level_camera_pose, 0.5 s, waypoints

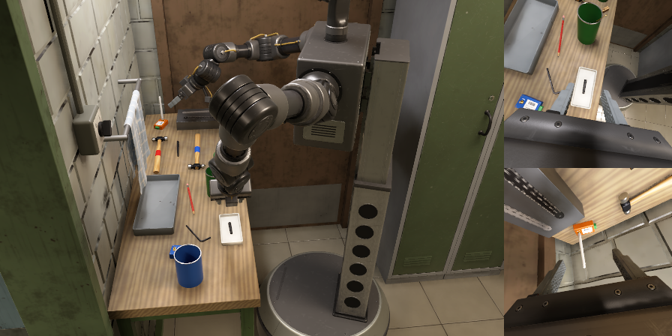R -319 830 1725, -70 68 22, -30 0 -95, 87. L -71 820 1045, -7 82 57, 99 0 12, 50. Base. Camera 971, 0 56 83, 100 1 0
R420708681430568522470500405087 L482705511493582557599500512050 B500500500

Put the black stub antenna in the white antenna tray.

done
